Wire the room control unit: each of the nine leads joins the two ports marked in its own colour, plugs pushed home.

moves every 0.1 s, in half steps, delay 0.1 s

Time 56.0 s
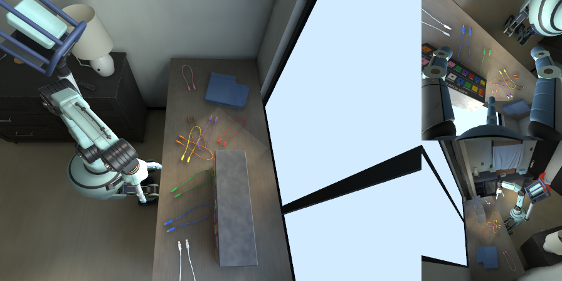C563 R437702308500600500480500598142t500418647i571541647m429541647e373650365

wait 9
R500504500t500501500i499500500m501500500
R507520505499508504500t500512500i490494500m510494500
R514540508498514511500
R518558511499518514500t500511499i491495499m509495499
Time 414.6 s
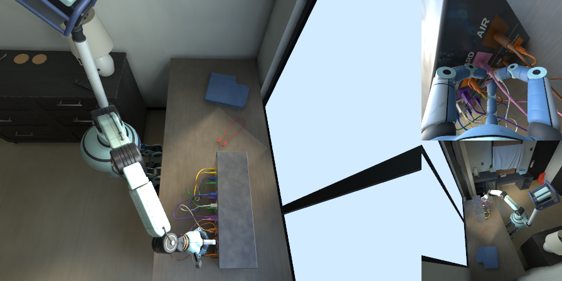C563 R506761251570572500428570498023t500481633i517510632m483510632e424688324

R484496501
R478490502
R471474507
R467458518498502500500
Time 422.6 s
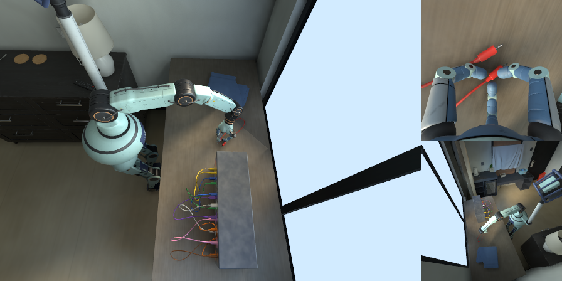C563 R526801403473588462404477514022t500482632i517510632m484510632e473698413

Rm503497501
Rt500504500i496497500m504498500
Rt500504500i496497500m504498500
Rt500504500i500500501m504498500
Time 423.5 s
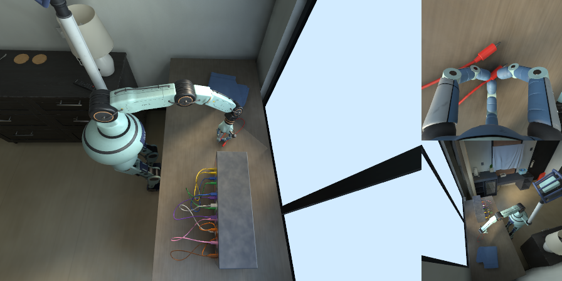C563 R526801403473588461404476514011t500489632i514508630m489507632e473698413

R500496500t500505496i495497499m508495495
R500490500t500506496i498498501m508495495
R500484500t500506496i496497498m508495494
R500480500t500505497i497498499m506495495
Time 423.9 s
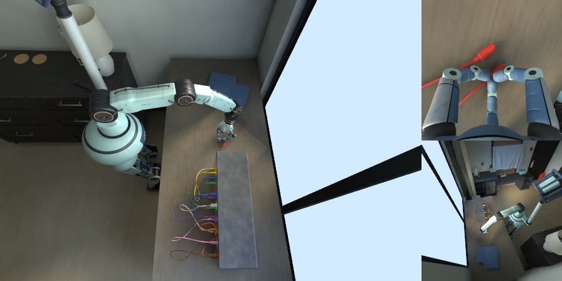C563 R526799403473588462404476514005t500490631i510506629m492506632e472696413

R500480500m506495495
R500482500t500505498
R500484500i499500501
R500488500
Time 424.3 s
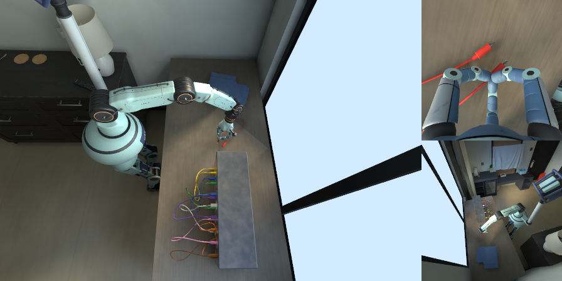C563 R526796403473588462404476514003t500491632i507504628m492507632e472693413

Rt500505497i499499500m507494495
hold
hold
R498470500502516500500t500506496i497498499m508493493
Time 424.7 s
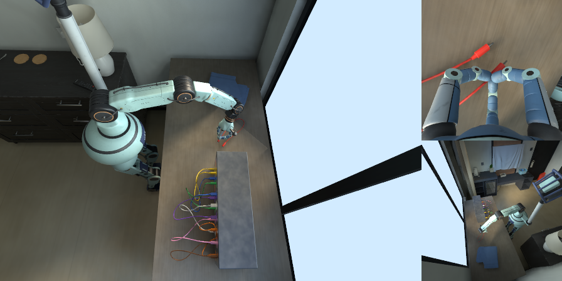C563 R526795403473588462404476514002t500491632i507504628m492507633e472692413

R496444501502530498500
R496448501502534498500t500507496m509492493
R494470501502536498500
R496480501502536498500
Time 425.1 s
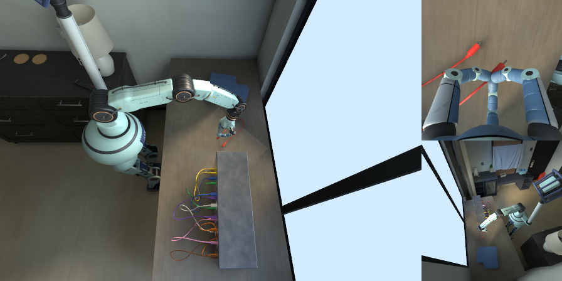C563 R525786404467589469408477533002t500491632i507504628m493507633e472687411

R496482501502534498500i497498498
R496482501502534500500
R496480501502536500500
R498480500502536500500
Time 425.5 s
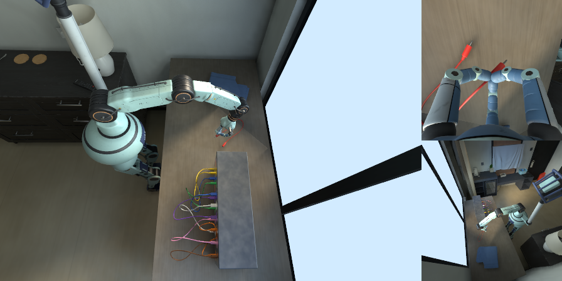C563 R523781404461590481422478558002t500492633i507504629m493507633e472685406

R498482502502534500500
R498482502502534500500
R498480502502534500500
R496480503500536500500
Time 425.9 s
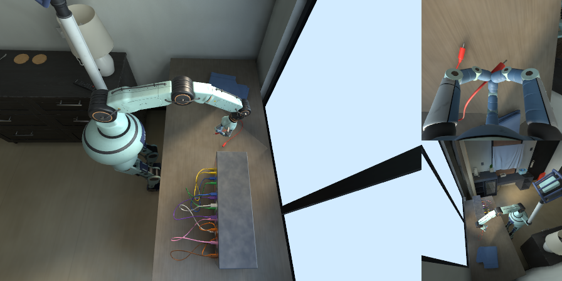C563 R523778405458590491437478574002t500492633i507504629m493507633e472683404

R498482502500534500500
R500482502502534502500
R498482502502534502500
R498480502502534502500
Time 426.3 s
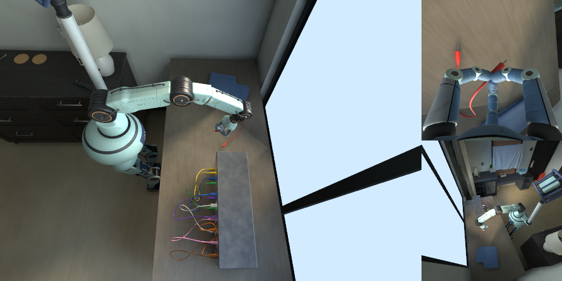C563 R523774406457590503458477588002t500492633i507504629m493507633e472680400

R500480502500536502500
R502480502500536502500
R500482502502534502500
R500480502502534502500
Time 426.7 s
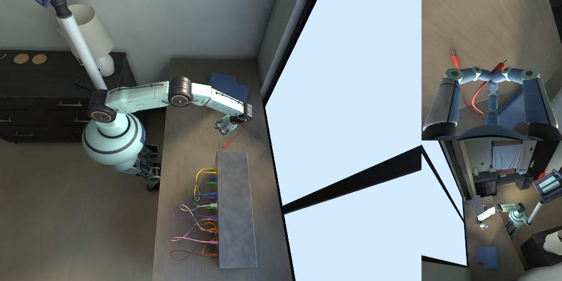C563 R523769407459590515483476596002t500492633i507504629m493507633e471676397

R502480502502534502500
R502480502503536504500
R504480501503536504500
R504480499503534504500
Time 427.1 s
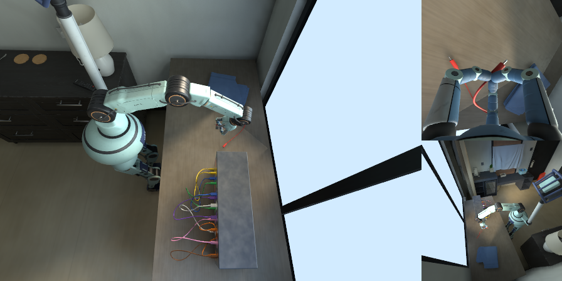C563 R523765408463589527508474596002t500492633i507504629m493507633e469672393

R504480501502534502500
R504480501502536502500
R502480500503536504500
R504480499505534503500
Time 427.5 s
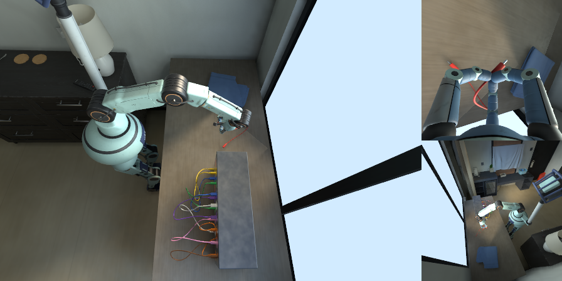C563 R525761408470588537534473590002t500492633i507504629m493507633e467667390

R506482499505534503500
R506480497503536504500
R504480499503536504500
R506480499504534501500
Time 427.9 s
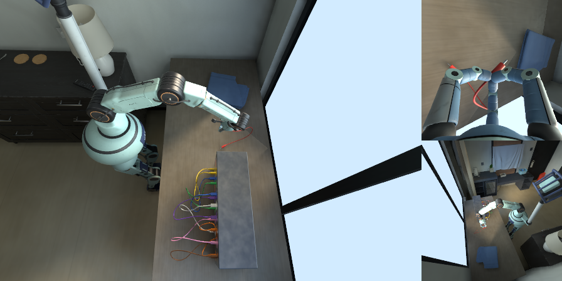C563 R526756408480586548559472575002t500492633i507504629m493507633e464660387

R506480497504534501500
R505480495505536503500
R506480497505536503500
R506482497504534501500
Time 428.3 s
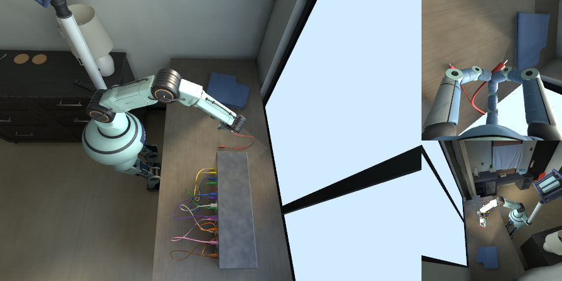C563 R528752408492584554578471556002t500492633i507504629m493507633e460653385

R508480497504534501500
R505480495505534503500
R507472493505536503500
R507436484504536499500
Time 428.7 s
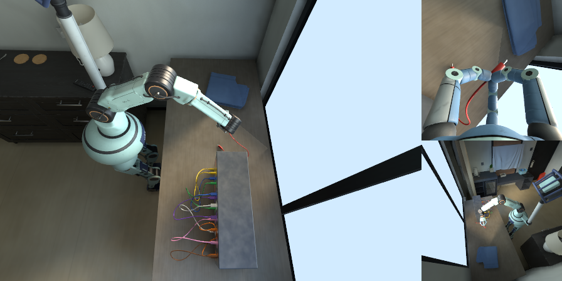C563 R529748407503582557589471536002t500492633i507504629m493507633e457649384

R508400476504536497500
R507380472506536497500
R507380474506536497500
R510378476506536497500
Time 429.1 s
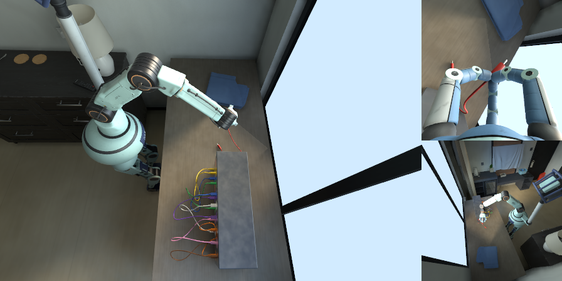C563 R531723401523579557595468506002t500492633i507504629m493507633e443633383

R507384482506534497500
R504430491502520498500
R501474496
R502500500
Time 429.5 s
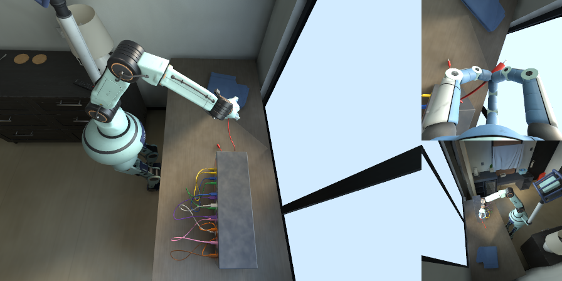C563 R532707399533578553594467490002t500492633i507504629m493507633e434626384

hold
hold
hold
hold
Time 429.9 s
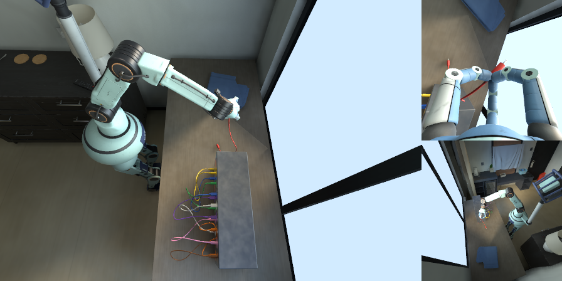C563 R533707399533578554594467491002t500492633i507504629m493507633e434626384

R504448497504516497500
R505394495505530495500
R501372496507534493500
R504374497506536491500
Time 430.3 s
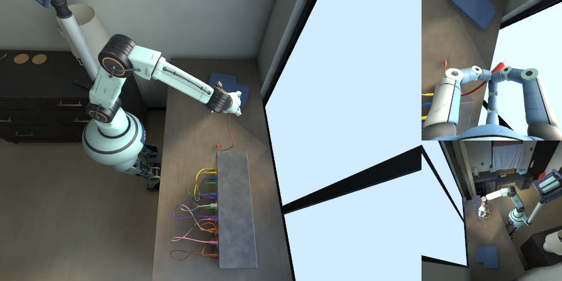C563 R534692398542576550591465477002t500492633i507504629m493507633e428622386

R506370497506536489500
R505364495506536489500
R503366495508534488500
R504368491508534486500
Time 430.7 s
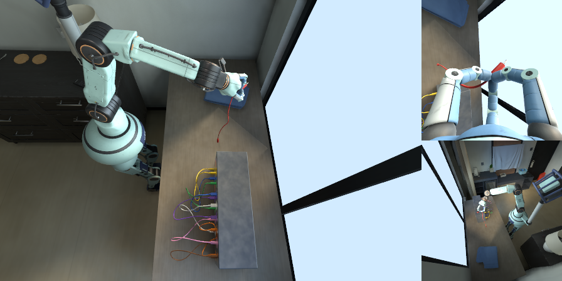C563 R535664397560569540578460452002t500492633i507504629m493507633e414615389

R509370470505534483500t500508494i496497497m510491491
R511378447505536483500t500509494i494497496m511491490
R512382435505536483500t500510493i493496495m513490489
R512382433503534481500
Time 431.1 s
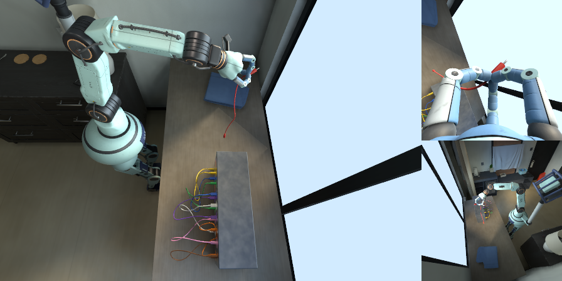C563 R537633387578558523555454430001t500492633i506504628m493507633e405612391

R510382433502534479500
R510384431502534479500t500510493
R513406416501536482500
R518434399499536482500
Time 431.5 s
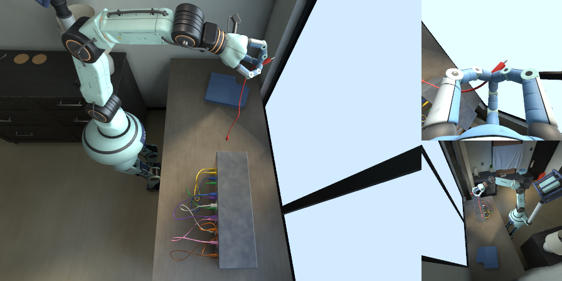C563 R539610373588548505532450420001t500492633i506504629m493507633e406612390

R519466385499536484500
R520488376497536484500
R519500370495534485500
R519502372495532487500
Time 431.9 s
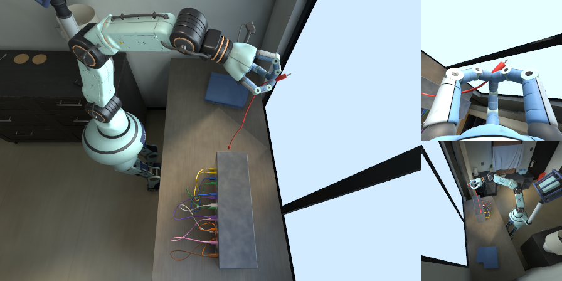C563 R543603347591538481504447415001t500492633i506504629m493507633e411614386

R519504370495532485500
R520504376495530485500
R515502395495526485500
R511502419494520487500
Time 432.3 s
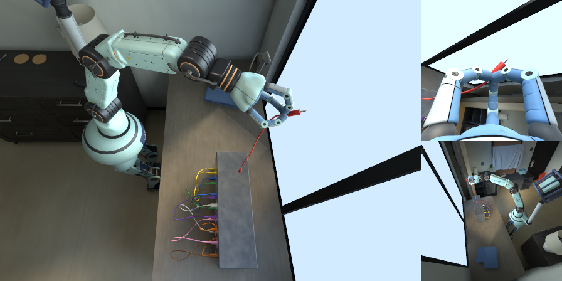C563 R547603317587526459478446419001t500492633i506504629m493507633e420619378

R508502431494518487500
R509502437495516487500
R509502437495512487500
R507502440495510487500
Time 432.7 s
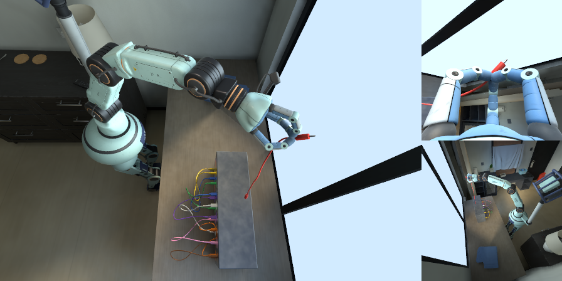C563 R549603305584517449465446424001t500492633i506504629m493507633e424621375

R503502463497506492500
R502500487
hold
hold
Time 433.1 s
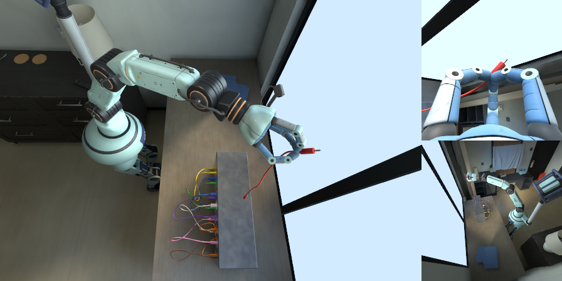C563 R550603298583512446460446426001t500492633i506504629m493507633e426624372

hold
hold
hold
hold
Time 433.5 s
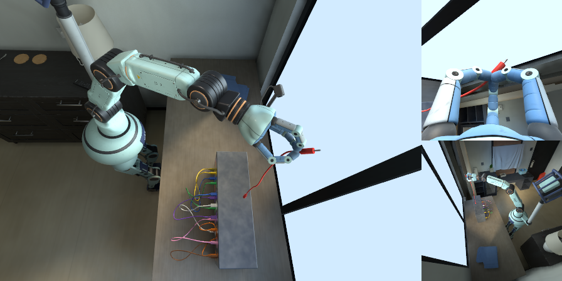C563 R550603298583512446460446426001t500492633i506504629m493507633e426624372

hold
R498530490501502496500
R495562485501502494500
R484580501503498495500
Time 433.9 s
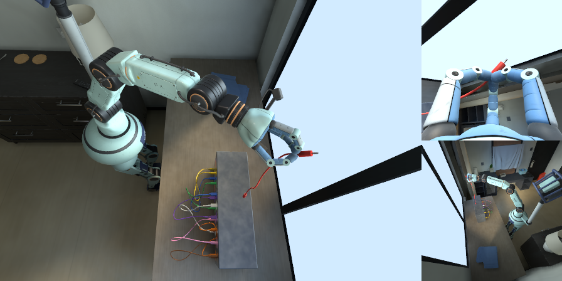C563 R549607296583511445458447426001t500492633i506504629m493508633e426623372

R470582524504496497500t500509494i495497497m511490490
R467564531502496498500t500508495i496498498m509491492
R475542527502496500500t500509494i495497497m511490490
R480532522502498502500t500508494m510491491
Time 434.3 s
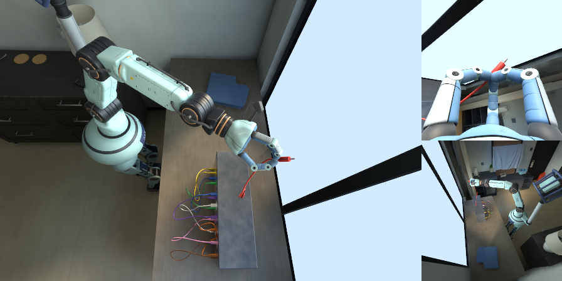C563 R544622300585510448459449424001t500492633i506504629m493508634e417618377

R482532522t500508495i496497498m509491492
R480530522500498500500
R470544534502496502500
R456562547502494502500
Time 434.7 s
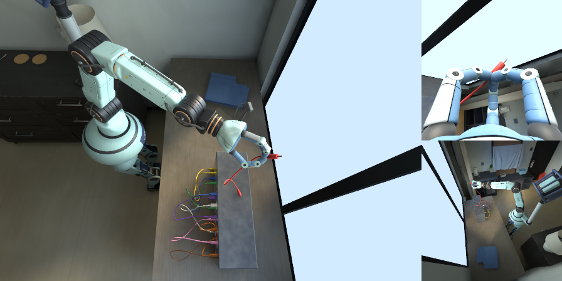C563 R539629305586510450461450423001t500492633i506504630m493508634e412615380

R447574555500492502500i495497497m510490491
R445578557501488504500t500510493i494496495m512490489
R447580557501486508500i493496494m513489488
R449582554502484510500t500511492i492495494
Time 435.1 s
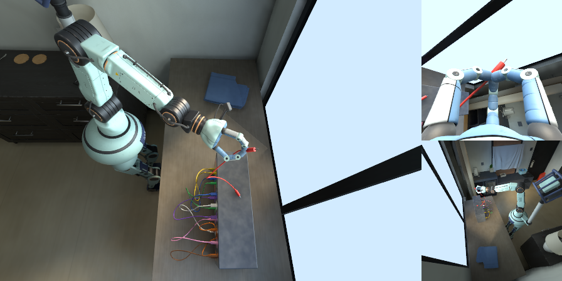C563 R528645317589512456468449420001t500492633i506504630m493508634e403612386

R456586547502486512500
R464596537503488516500
R471600530504492520500
R474604525504494524500t500510493i493496495m512489489
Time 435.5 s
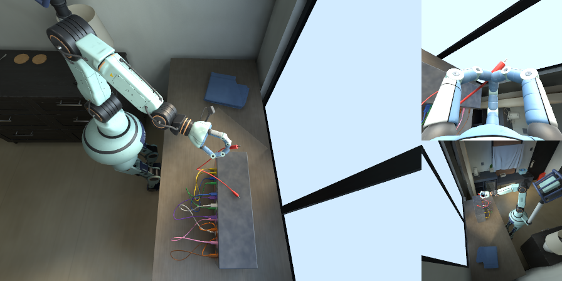C563 R518667327591523465481448417001t500492633i506504630m493508634e398611389

R476602523504494524500
R474602523506494523500i494497496m511490490
R474602523506494523500t500508494i495497497m510490491
R474602523506494521500
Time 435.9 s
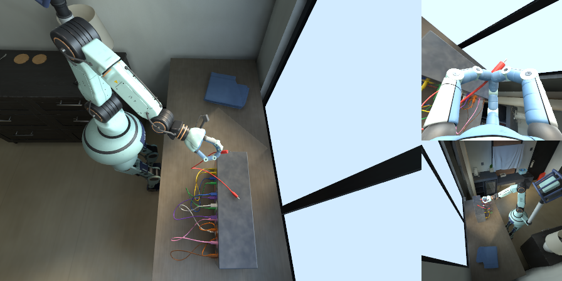C563 R512690332587540470494449414001t500492634i506504630m493508634e401611387

R472602524506492521500
R469604522506492523500t500509494
R469602522507494525500i495497496
R472602524507494525500
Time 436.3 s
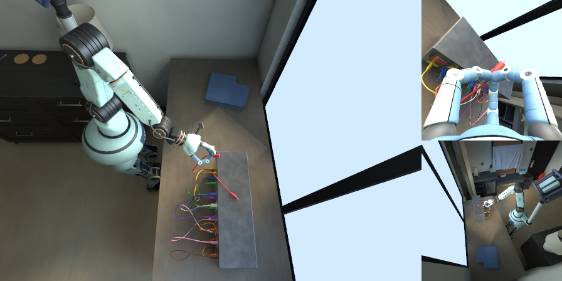C563 R506713337580555476506453412001t500492634i506504630m493508634e408614383

R472602524506492523500
R472604524506492523500
R473602521506492523500
R476604523509492525500
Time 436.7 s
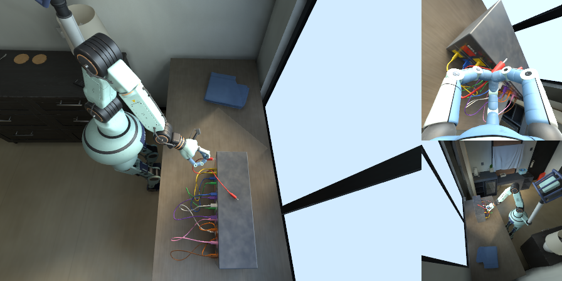C563 R501733342572567482517458411001t500492634i506504630m493508634e416617379

R482598522508492523500
R486594521506492521500
R495580519505492517500i494497496m511490490
R503566516505494513500i495497497m510490491
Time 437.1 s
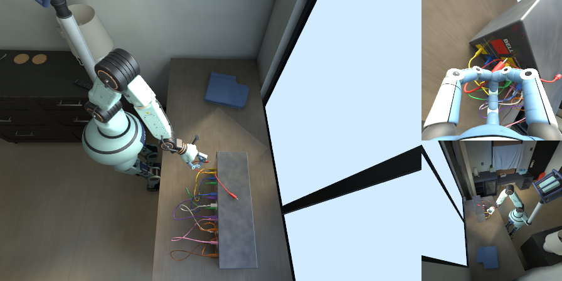C563 R497754346561579490529466411001t500492634i506504630m493508634e428625373

R512546510504498509500
R521524504501500504500
R518508501
hold
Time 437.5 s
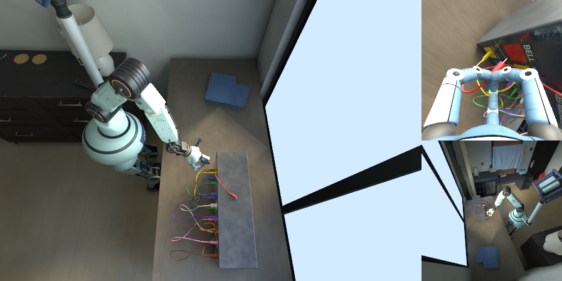C563 R500763348557582492532469410001t500492634i506504630m493508634e437631371

hold
hold
R500500500
hold
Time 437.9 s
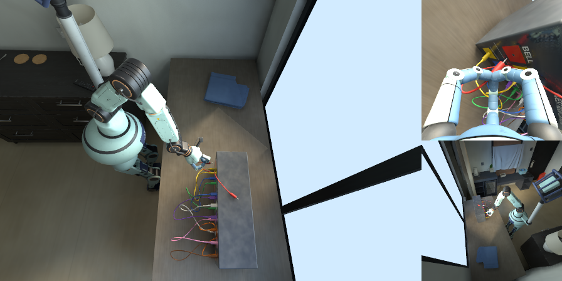C563 R500763348557582492532469411001t500492634i506504630m493508634e437631371

hold
hold
hold
hold
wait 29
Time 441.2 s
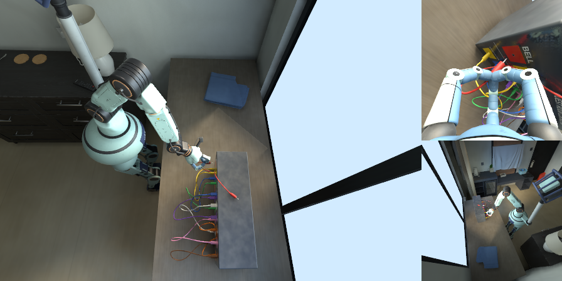C563 R500763348557582492532469411001t500492634i506504630m493508634e437631371

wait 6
R508496497502500498500
R515494495503500495500
R515496495
R512498498
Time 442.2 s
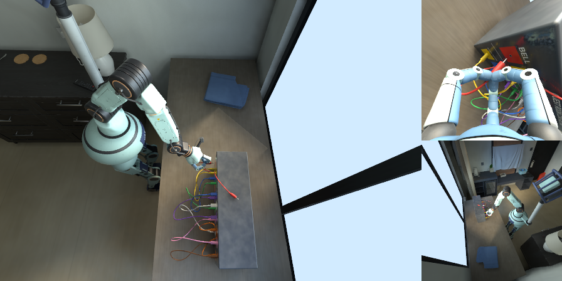C563 R502762348558581493532470410001t500492634i506504630m493508634e437631370

R510500500
R511500502
R510500500
R508500501
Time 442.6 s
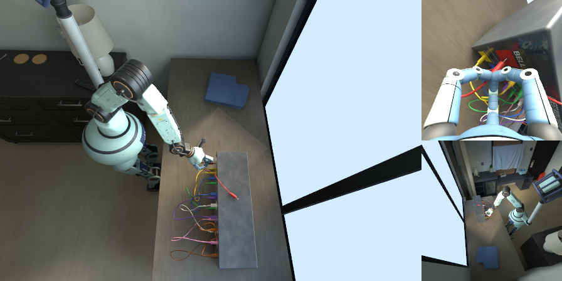C563 R504762347559581493532470410001t500492634i506504630m493508634e438632370

R508500501i494497496m511490490
R508500501t500510493i493496495m512489489
R508500499t500511492i492495494m514489488
Rt500512491i492495493m514488486
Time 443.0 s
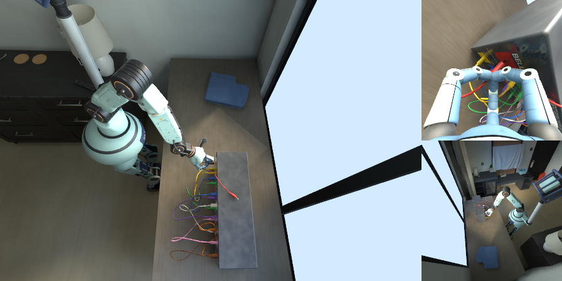C563 R505762348559581493532470410001t500492634i506504630m493507635e438632370

hold
hold
hold
R506500499t500516487i486492487m520485479
R510500500t500520482i481489481m524482472
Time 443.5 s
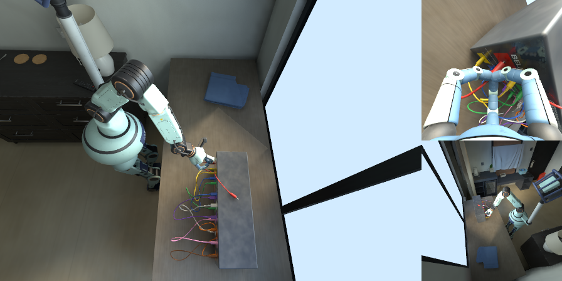C563 R506762347559581493532470410000t500492634i506504630m493508634e439632370

R512500500t500521482i481489480m525482471
R516500499
R518500499
R520500498
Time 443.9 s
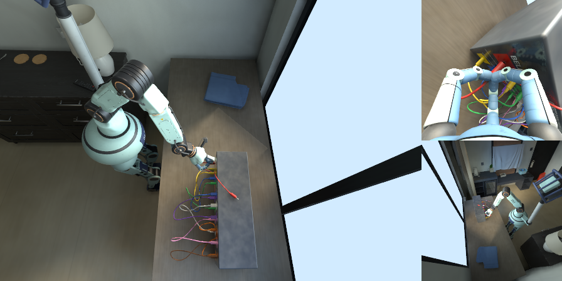C563 R506762347558581493532470410000t500493633i505504630m493508634e439633370

R522500500
R524500500
R522500498
hold
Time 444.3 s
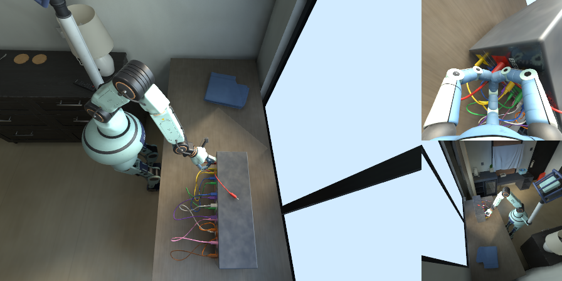C563 R507762347558581493532470410000t500493633i505504629m493508634e439633371

R510500500
R504500499
R502500500
R500500500
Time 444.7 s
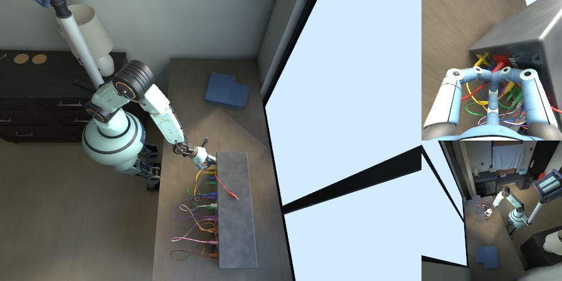C563 R507762347558581494532470410000t500493633i505504630m493508634e439633371

hold
Rt500519484i483489483m524482474
Rt500516488i486491488m520484480
Ri487491488
Rt500515488i487492488m519485480
R498500498t500509491i492495492m513489485
R496500499t500497497i503501499m500496494
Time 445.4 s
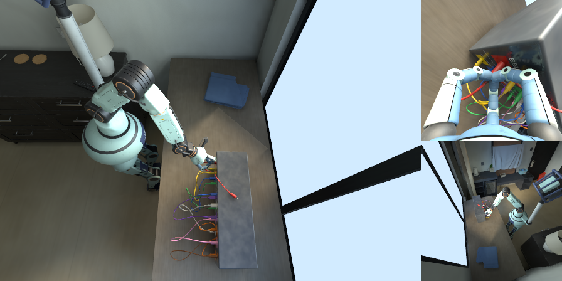C563 R507762347559581493532470410000t500493634i506504630m494508635e439633370

Rt500488499i510505502m491502497
R494500501t500487500i511506503m489503498
R492500501t500489501m488503500
R494500499t500496500m494502501
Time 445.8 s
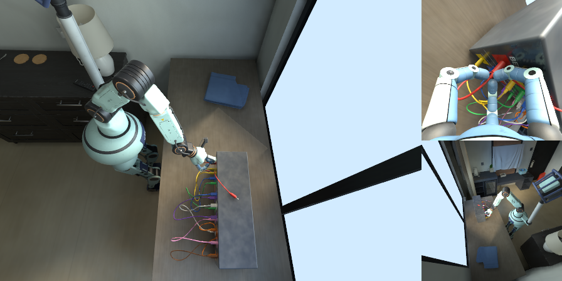C563 R506762347559581493532470410018t500482633i514508632m486509632e439633370

R492498499t500500499m499500501
R488494500t500501500
R482490499t500501500
R476484500
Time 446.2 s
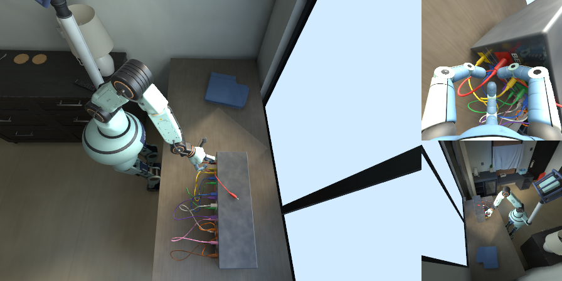C563 R505761347559581493532470410024t500480632i517510632m483510633e438632370

R469470506
R463452511
R477432520500504500500
R500416522498512500500
